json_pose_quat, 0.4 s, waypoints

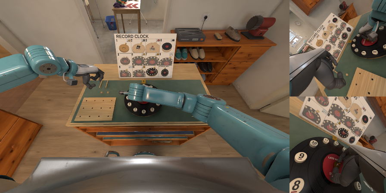R 470 3 37, 1 1 -100, 90 -44 0, 10, tips 18 29 106, 18 64 108, 7 45 62. L 466 246 176, 0 0 -100, -87 49 0, 15, tips 17 -26 106, 17 -68 108, 6 -44 74. Base. Head 0 55. Camera 121 0 552, 57 0 -82, 0 -100 0
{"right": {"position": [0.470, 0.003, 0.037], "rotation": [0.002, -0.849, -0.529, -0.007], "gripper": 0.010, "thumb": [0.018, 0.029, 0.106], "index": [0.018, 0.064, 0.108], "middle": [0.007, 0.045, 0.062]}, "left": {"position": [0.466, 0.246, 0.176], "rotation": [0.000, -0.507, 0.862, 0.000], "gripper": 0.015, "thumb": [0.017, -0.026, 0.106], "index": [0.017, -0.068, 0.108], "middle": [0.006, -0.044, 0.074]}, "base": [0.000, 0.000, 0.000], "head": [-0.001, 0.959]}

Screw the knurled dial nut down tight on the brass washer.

{"right": {"position": [0.473, 0.004, 0.036], "rotation": [-0.001, -0.739, -0.674, -0.001], "gripper": 0.014, "thumb": [0.016, 0.026, 0.107], "index": [0.018, 0.067, 0.108], "middle": [0.007, 0.044, 0.064]}, "head": [-0.004, 0.960]}
